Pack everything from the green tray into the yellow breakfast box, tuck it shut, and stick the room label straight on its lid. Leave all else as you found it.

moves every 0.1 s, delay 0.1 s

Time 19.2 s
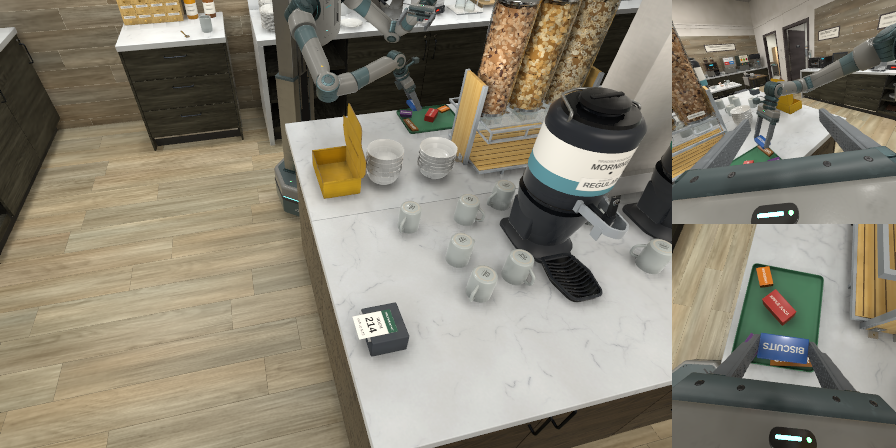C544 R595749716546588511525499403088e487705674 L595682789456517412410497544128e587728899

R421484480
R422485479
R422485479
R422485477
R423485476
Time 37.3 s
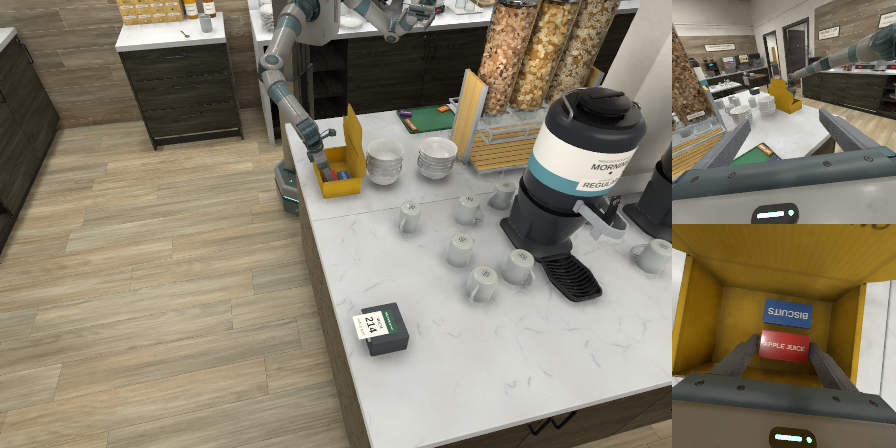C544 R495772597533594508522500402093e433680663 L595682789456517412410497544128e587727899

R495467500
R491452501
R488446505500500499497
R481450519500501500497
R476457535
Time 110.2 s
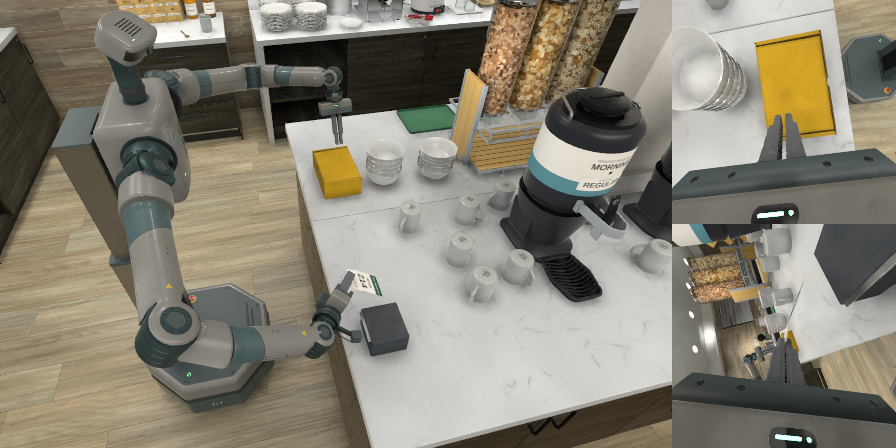C544 R508734446533524591459591491000e418675357 L503743622511595469403503477007e412686659

R487494571
R487494571e522516513
R488494571
R488494570
R488496571
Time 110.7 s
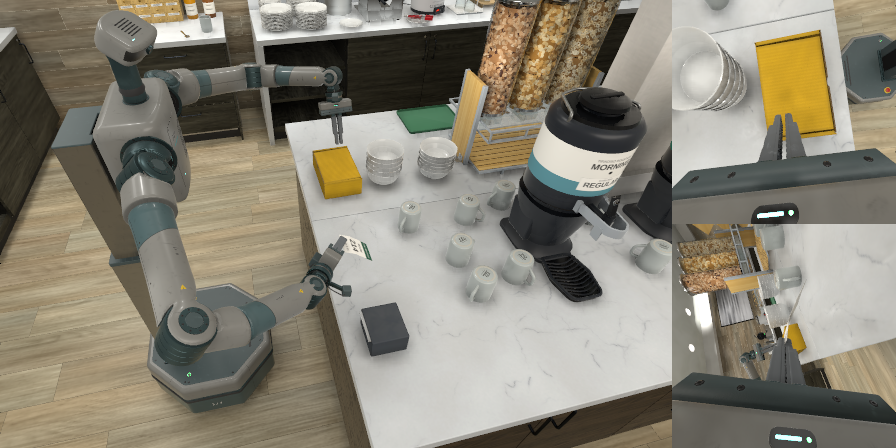C544 R503731479533524591459591491000e427682363 L503743622511595469403503477007e412686659

R488496570
R488496571500499500500
R488497570
R489498571
R489499571
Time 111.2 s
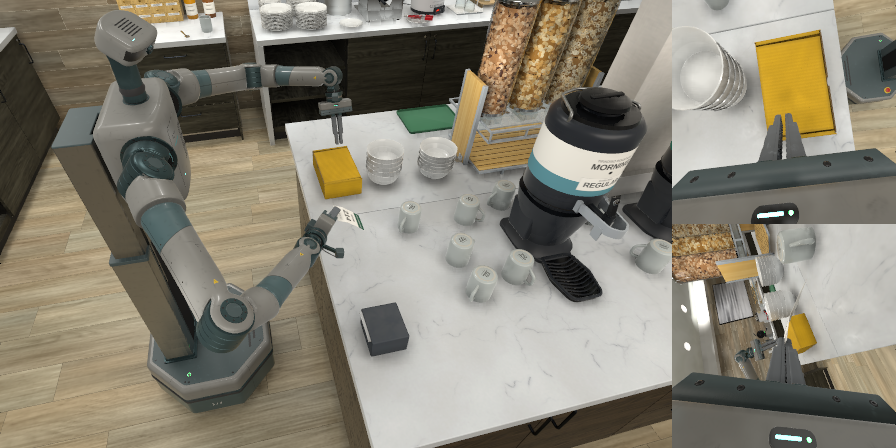C544 R499730511532524591459591491000e445691377 L503743622511595469403503477007e412686659

R490500571
R490500571
R491501570
R492502570
R493503570
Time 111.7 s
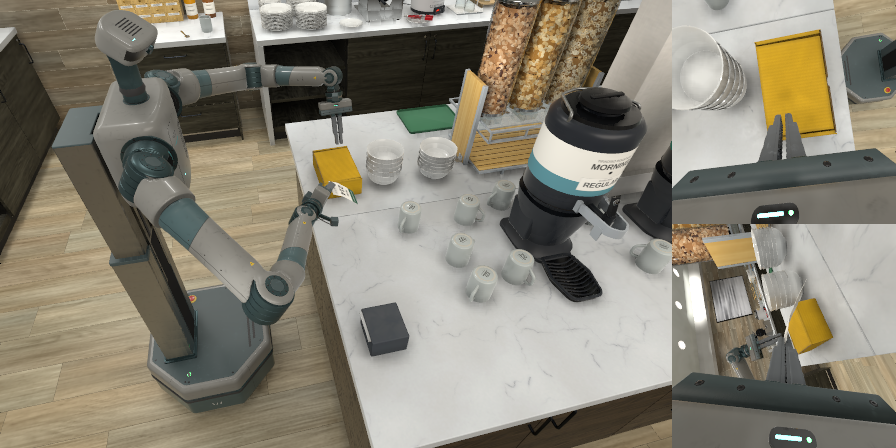C544 R495731544532524592459591491000e462701402 L503743622511595469403503477007e412686659

R494503570
R495503570
R496503570
R497504570500500500500
R498505569e511507571
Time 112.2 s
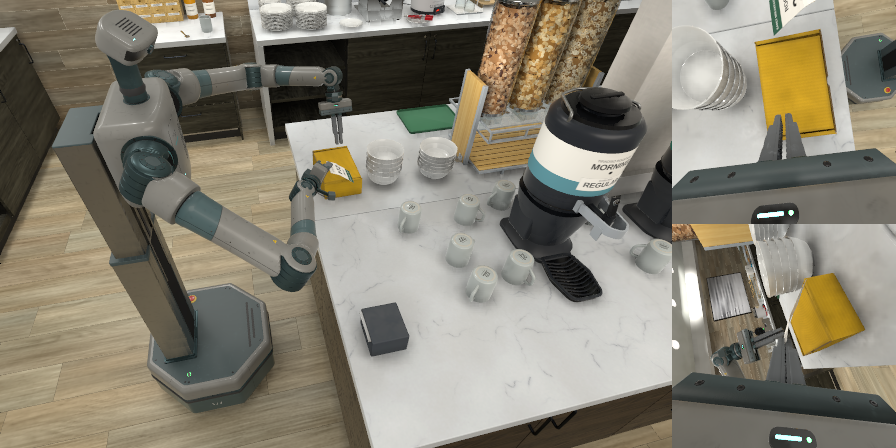C544 R493733577532524592459591491000e472709434 L503743622511594469403503477007e412686659

R499505565
R499505558
R499504541
R500502525500500500500
R500500510
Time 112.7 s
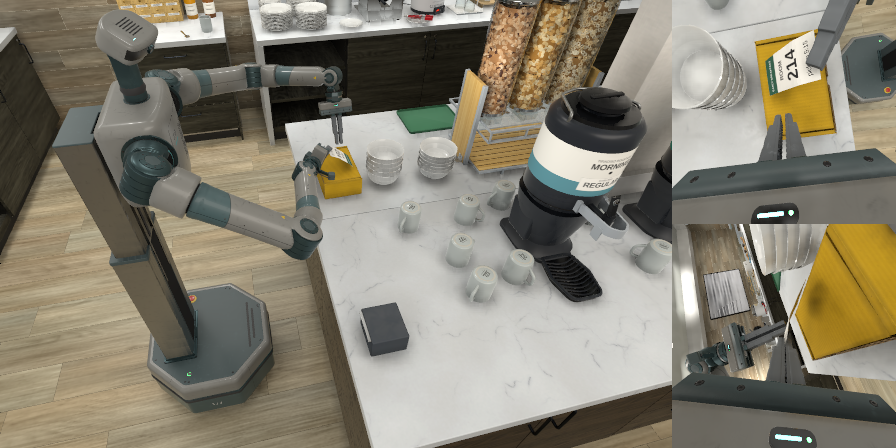C544 R493735603532524592459591490000e473711456 L503743623511594469403503477007e412686659

hold
hold
hold
hold
hold
hold
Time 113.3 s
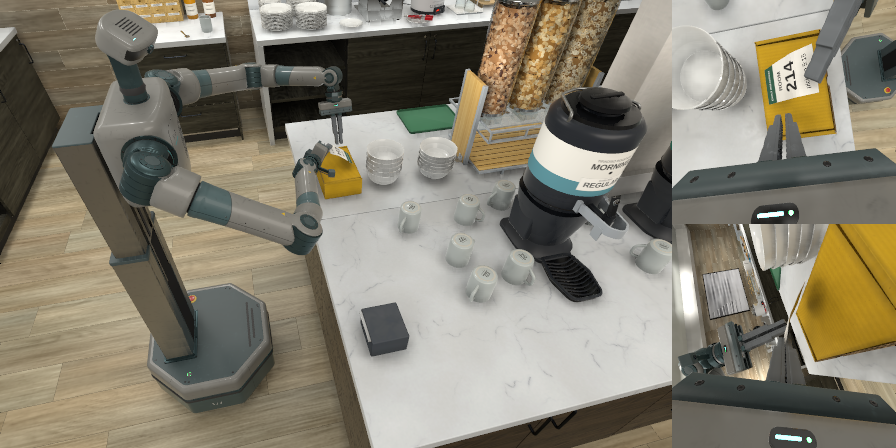C544 R493736606532524592459591490000e473711459 L503743622511594469403503477007e412686659

R500499497 L499499500
R500499496
hold
hold
hold
R500509499 L503501488
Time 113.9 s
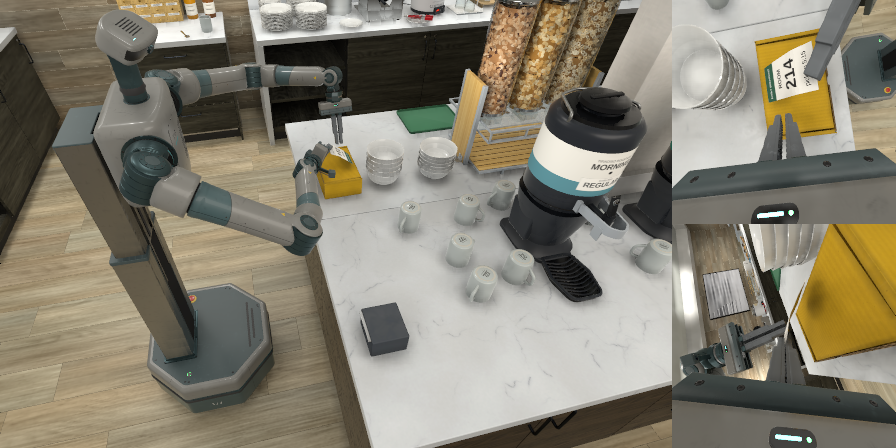C544 R493736605532524592459591490000e473711458 L503743623511594469403503477007e412686659

R500519500 L506503478
R496525498 L509504469
R492523496 L510504467
R489521496 L510505466
R490519497 L509506466
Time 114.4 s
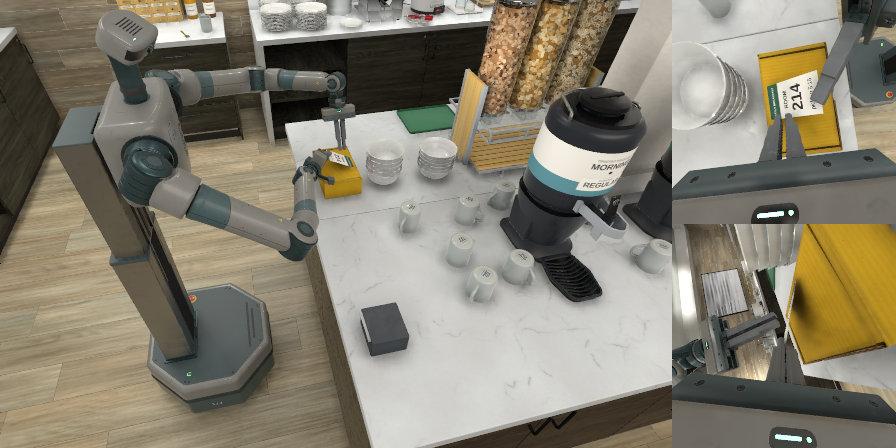C544 R492745604532524592459591490000e468719458 L508746611510594469403503477007e418688654

R493517498 L507512473
R495514498 L505517480
L503519489
R498503499 L501516494
L500511498
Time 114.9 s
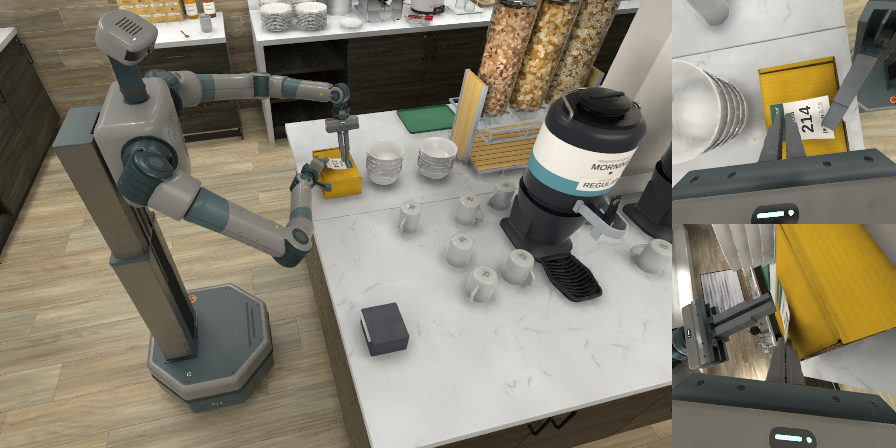C544 R490751604532524592459591490000e465724458 L510752603510595469403503477007e421691650

R499499499500500500512 L499508499
L499505499
hold
R499499499 L499503499
R499498497
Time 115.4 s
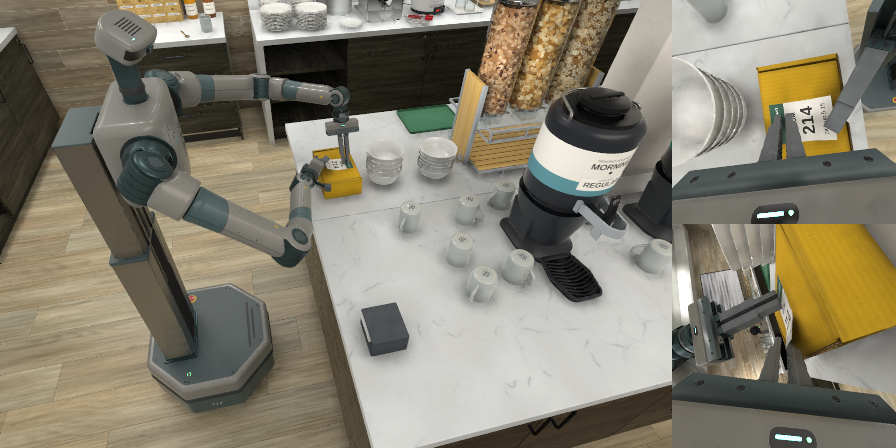C544 R490751604532524592459591490012e464724458 L510755603511594469403504477007e421693649

R495496487
R492492474500500500496
R488490465
R487488462500500500511 L498502499
R487483463 L495497498
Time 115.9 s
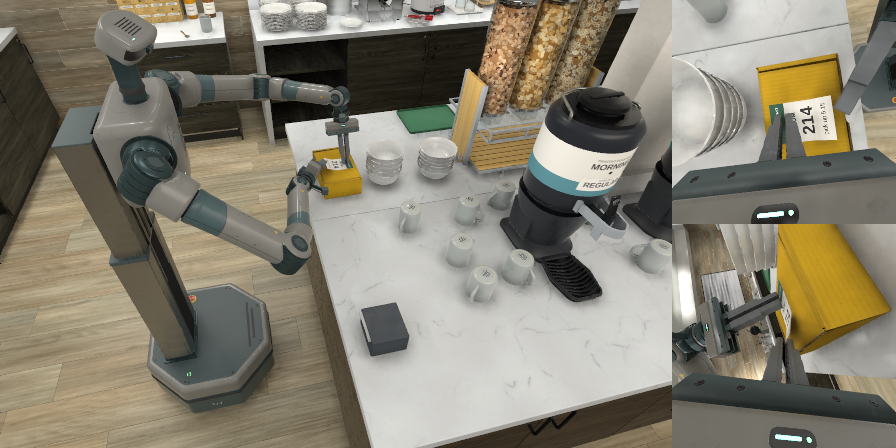C544 R486749595532524592459591490006e465723451 L510755603511594469403503477007e422693649

R488476465500500500533 L490493497
R488467468e510478470 L478494494
R488462472501500500509e512474474 L470497493
R490466479e511477481 L474504494
R494475485e507483487 L486507497
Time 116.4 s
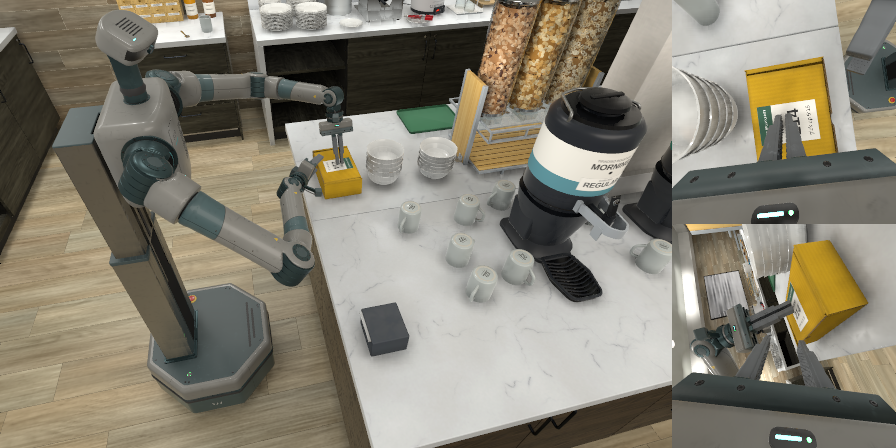C544 R481735580532524591459591491050e468714434 L502754601511595469403504477007e415693654

R498487492e504491493 L496507498
R499494496e502496497 L500502499
Re501499500 L497497498
L492493497
L479493494
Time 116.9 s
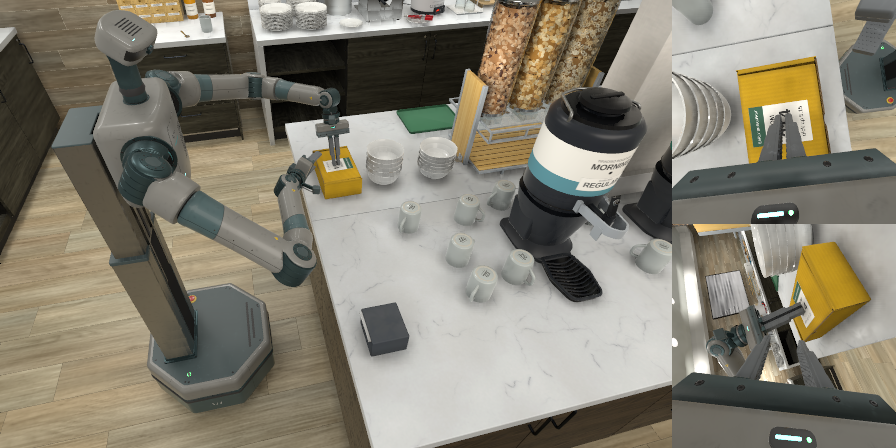C544 R481732578532524592458590491050e469712432 L500755600510595469403503477007e414694655

L470496492
L474503493
L487507497
L496507498
L500501499500501500506
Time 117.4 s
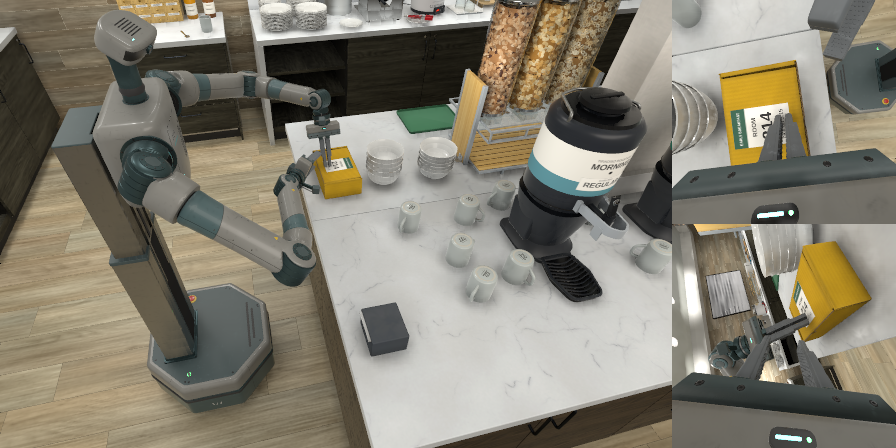C544 R480731578532524592459591491050e469712432 L491755598511594469403504477007e408695658

L500488499
L499473500500500500510
L496458505
L490454511500500500512
L482458521
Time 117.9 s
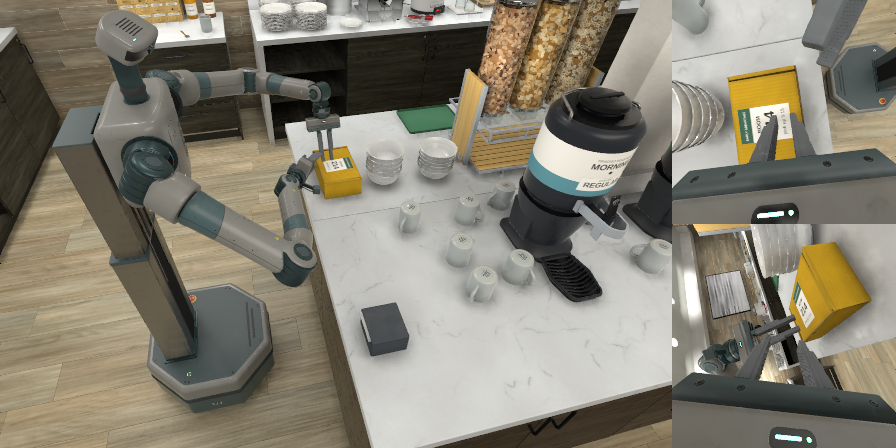C544 R481732578532524592458590491050e469712432 L490743600511594469403504477035e408689661

L474466531500500501511e476478520
L470473537
L470478537500500500504
L476484529
L484489519
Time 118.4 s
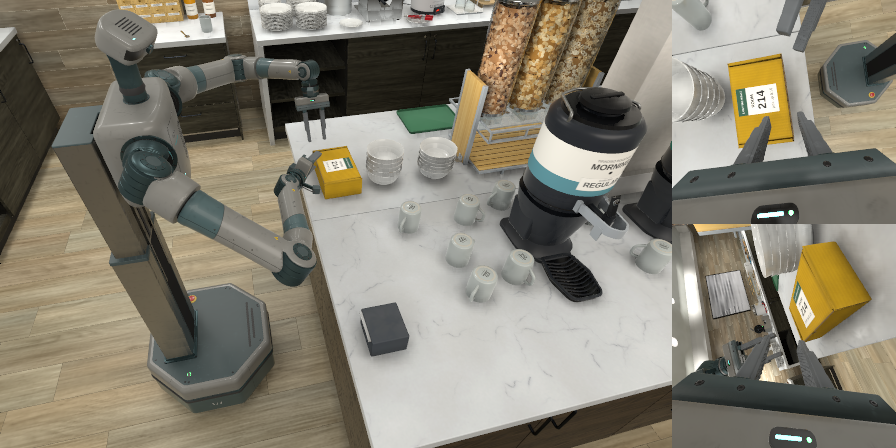C544 R480732578532524592458591491050e469712432 L480732614511594469403504477050e397682669

L492494508
L497497502
hold
hold
hold
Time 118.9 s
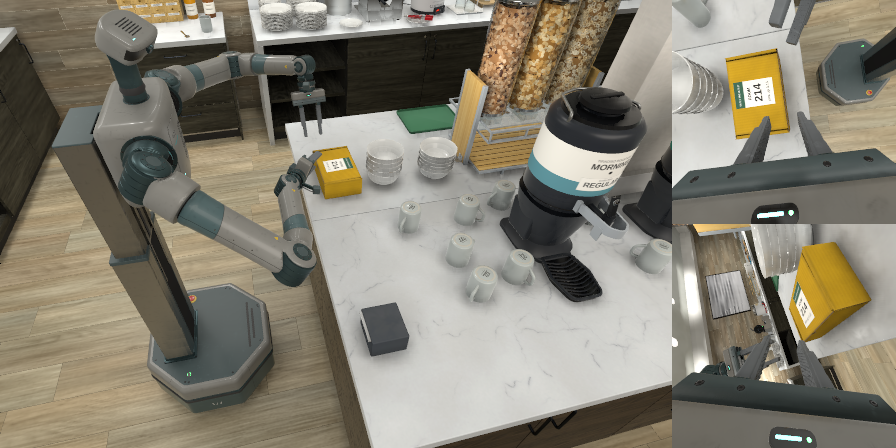C544 R481732578532524592458590491050e469712432 L477730618511594469403504477050e392680671

hold
R499499499
hold
hold
hold
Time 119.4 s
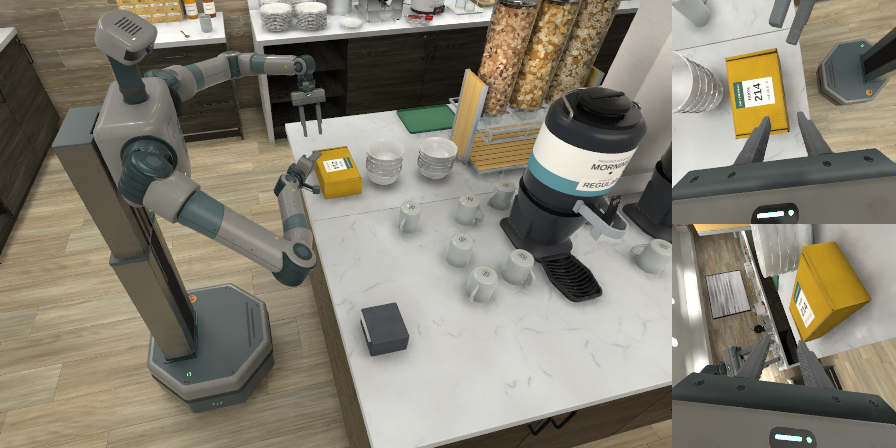C544 R480732578532524592458590491050e469712432 L477730618511594469403504477050e392680671

hold
hold
hold
hold
hold
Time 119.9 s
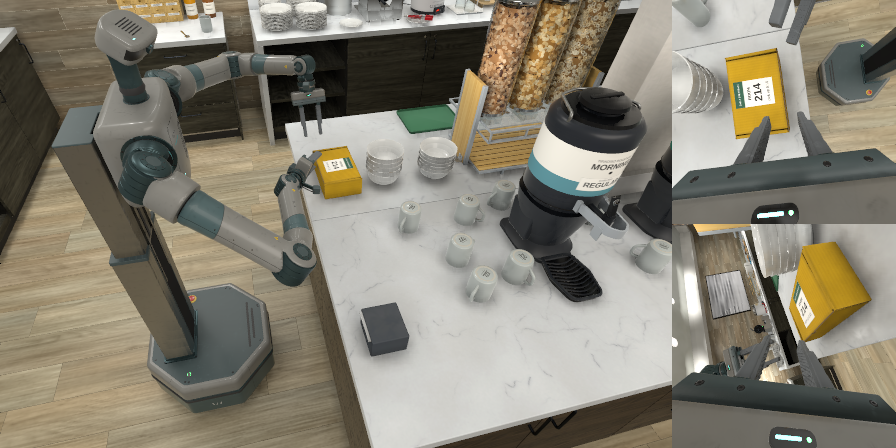C544 R480732578532524592458590491050e469712432 L477730618511594469403504477050e392680671

done
